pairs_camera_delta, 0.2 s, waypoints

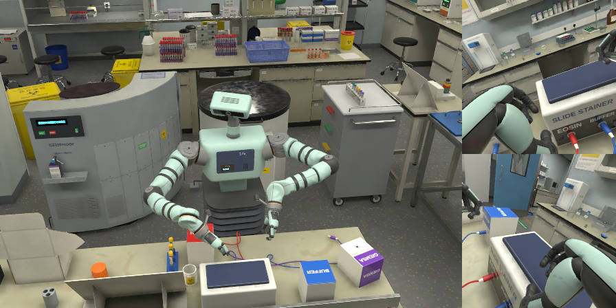R -26 393 1759, 42 65 63, 58 33 -74, 19, tips 14 17 90, 14 62 92, 5 36 62. L 142 349 1832, -40 88 26, -31 -40 86, 19, tips 14 -17 90, 14 -62 92, 5 -37 62. Base. Camera 1427, -1 -87 -50

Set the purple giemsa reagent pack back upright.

R: position x=+0 y=+0 z=+0 rotation rx=-0.1 ry=-0.1 rz=+0.3 grip=+1 thumb thumb_x=+0 thumb_y=-1 thumb_z=-1 index index_x=+0 index_y=+0 index_z=+0 middle middle_x=+0 middle_y=+0 middle_z=-1 | L: position x=+0 y=+0 z=+0 rotation rx=+0.0 ry=+0.0 rz=+0.1 grip=+1 thumb thumb_x=+0 thumb_y=+0 thumb_z=+0 index index_x=+0 index_y=+0 index_z=+0 middle middle_x=+0 middle_y=+0 middle_z=+0 | base forward=+2 left=+46 turn_left=-0.1
